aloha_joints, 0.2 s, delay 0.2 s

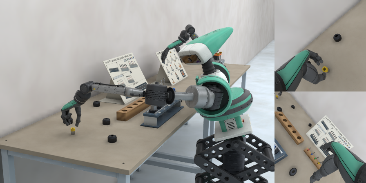R joints 146 101 -70 117 -77 106 -166, 359 -421 1062, 0 0 -100, 99 10 0, 96, tips 15 -12 123, 21 106 124, 4 106 125, -13 107 122, -28 104 102. L joints 121 41 -104 54 101 -53 -1, 764 307 858, 0 0 -100, -97 23 0, 33, tips 15 -22 124, 24 -71 126, 6 -70 126, -10 -41 65, -21 -39 59. Torso joints 104. Base. Camera 87 2038 1473, 19 -95 -24, -98 -20 0
[2.116, 0.709, -1.818, 0.951, 1.771, -0.932, -0.014, 0.35, 0.015, -0.022, 0.124, 0.024, -0.071, 0.126, 0.006, -0.070, 0.126, -0.010, -0.041, 0.065, -0.021, -0.039, 0.059, 2.540, 1.762, -1.220, 2.047, -1.349, 1.857, -2.897, 1.00, 0.015, -0.012, 0.123, 0.021, 0.106, 0.124, 0.004, 0.106, 0.125, -0.013, 0.107, 0.122, -0.028, 0.104, 0.102, 0.104, 0.000, 0.000, 0.000]

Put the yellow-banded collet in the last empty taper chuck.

[2.074, 0.716, -1.816, 0.967, 1.752, -0.890, -0.003, 0.17, 0.015, -0.029, 0.124, 0.024, -0.060, 0.125, 0.006, -0.061, 0.125, -0.010, -0.041, 0.065, -0.021, -0.039, 0.059, 2.541, 1.763, -1.220, 2.047, -1.348, 1.858, -2.897, 1.00, 0.015, -0.012, 0.123, 0.021, 0.106, 0.124, 0.004, 0.106, 0.125, -0.013, 0.107, 0.122, -0.028, 0.104, 0.102, 0.104, 0.000, 0.000, 0.000]
